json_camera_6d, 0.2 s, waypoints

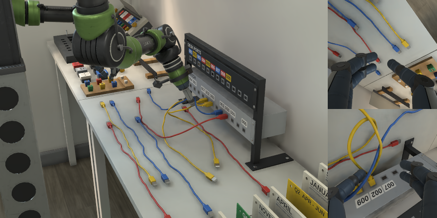R 79 -50 1508, 29 49 82, -35 -74 57, 61, tips 0 -39 145, 12 39 147, -12 39 147. L -197 -126 1599, 27 80 54, -85 -7 53, 18, tips 0 18 146, 12 -17 146, -12 -17 147. Base. Camera 1527, -3 -90 -43
{"right": {"position": [0.079, -0.050, 1.508], "rotation": [-0.890, 0.453, 0.047, -0.348, -0.742, 0.572], "gripper": 0.061, "thumb": [0.000, -0.039, 0.145], "index": [0.012, 0.039, 0.147], "middle": [-0.012, 0.039, 0.147]}, "left": {"position": [-0.197, -0.126, 1.599], "rotation": [-0.455, 0.600, -0.658, -0.848, -0.065, 0.527], "gripper": 0.018, "thumb": [0.000, 0.018, 0.146], "index": [0.012, -0.017, 0.146], "middle": [-0.012, -0.017, 0.147]}, "base": [0.000, 0.000, 0.000]}

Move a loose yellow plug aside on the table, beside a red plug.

{"right": {"position": [0.073, -0.055, 1.495], "rotation": [-0.896, 0.444, 0.036, -0.342, -0.739, 0.580], "gripper": 0.064, "thumb": [0.000, -0.042, 0.145], "index": [0.012, 0.039, 0.147], "middle": [-0.012, 0.039, 0.147]}, "left": {"position": [-0.197, -0.126, 1.598], "rotation": [-0.455, 0.600, -0.658, -0.847, -0.066, 0.527], "gripper": 0.018, "thumb": [0.000, 0.018, 0.146], "index": [0.012, -0.017, 0.147], "middle": [-0.012, -0.017, 0.147]}, "base": [0.000, 0.000, 0.000]}
